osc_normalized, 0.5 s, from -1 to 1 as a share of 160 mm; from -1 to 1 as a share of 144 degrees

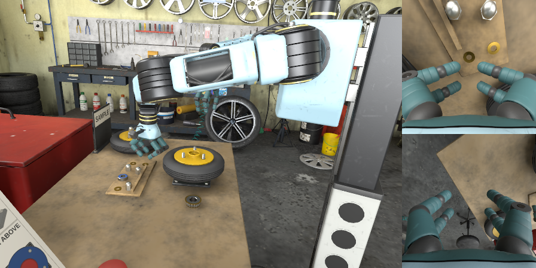R 445 -167 171, 0 0 -100, 3 100 0, 58, tips 18 -37 131, 19 37 131, -19 37 131, -19 -37 131. L 530 111 27, 1 0 -100, 100 4 1, 23, tips 19 19 109, 19 -20 109, -19 -20 109, -19 21 109. Base. Camera -8 779 426, 42 -84 -34, -89 -46 5

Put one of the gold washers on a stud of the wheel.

[0.000, 0.000, 0.000, 0.000, 0.000, 0.000, -0.04, 0.000, 0.000, 0.000, 0.000, 0.000, 0.000, 0.000, 0.000, 0.000, 0.000, 0.000, 0.000, 0.001, 0.001, -0.020, 0.000, 0.000, 0.000, 0.64, 0.000, -0.006, 0.007, 0.000, 0.004, 0.013, 0.000, 0.002, 0.012, 0.000, -0.001, 0.013, 0.000, 0.000, 0.000]
